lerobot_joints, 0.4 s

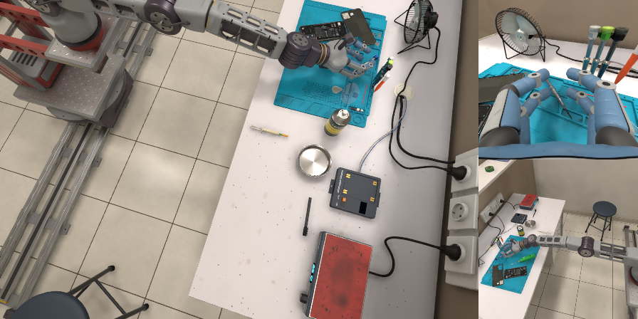R joints 0 81 23 74 23 10, 1339 86 53, 87 37 -32, 39 -92 -1, 25, tips 18 -21 146, 18 21 146, -18 21 147, -18 -21 147. Torso joints 222. Base. Camera 1138 -539 773, -11 27 -96, 96 29 -3
{"j1.pos": 0.4, "j2.pos": 80.6, "j3.pos": 22.9, "j4.pos": 74.2, "j5.pos": 22.9, "j6.pos": 9.8, "grip.pos": 20, "thumb_x.pos": 18.4, "thumb_y.pos": -20.8, "thumb_z.pos": 146.3, "index_x.pos": 18.4, "index_y.pos": 20.6, "index_z.pos": 146.3, "middle_x.pos": -18.4, "middle_y.pos": 20.9, "middle_z.pos": 146.7, "ring_x.pos": -18.4, "ring_y.pos": -20.8, "ring_z.pos": 146.5, "t1.pos": 221.7, "forward.pos": 0.0, "left.pos": 0.0, "turn_left.pos": 0.0}

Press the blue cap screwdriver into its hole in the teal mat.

{"j1.pos": 0.2, "j2.pos": 83.0, "j3.pos": 19.5, "j4.pos": 71.3, "j5.pos": 22.4, "j6.pos": 13.0, "grip.pos": 20, "thumb_x.pos": 18.4, "thumb_y.pos": -21.0, "thumb_z.pos": 146.0, "index_x.pos": 18.4, "index_y.pos": 21.0, "index_z.pos": 146.4, "middle_x.pos": -18.4, "middle_y.pos": 21.0, "middle_z.pos": 146.5, "ring_x.pos": -18.4, "ring_y.pos": -20.8, "ring_z.pos": 146.4, "t1.pos": 221.7, "forward.pos": 0.0, "left.pos": 0.0, "turn_left.pos": 0.0}
